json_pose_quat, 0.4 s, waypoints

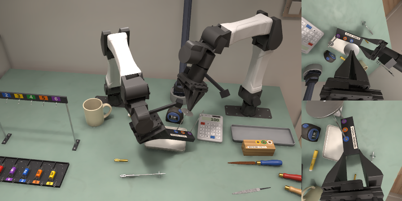R 348 -45 123, -14 35 -93, 91 41 2, 39. L 301 34 207, 25 -34 -91, 51 -75 42, 2. Camera 1100 -7 891, -76 -9 -64, -12 99 0
{"right": {"position": [0.348, -0.045, 0.123], "rotation": [0.156, -0.530, -0.826, -0.112], "gripper": 0.039}, "left": {"position": [0.301, 0.034, 0.207], "rotation": [0.205, 0.933, 0.289, 0.069], "gripper": 0.002}}

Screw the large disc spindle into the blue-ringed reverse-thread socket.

{"right": {"gripper": 0.029}, "left": {"position": [0.300, 0.035, 0.206], "rotation": [0.195, 0.762, 0.617, -0.016], "gripper": 0.000}}
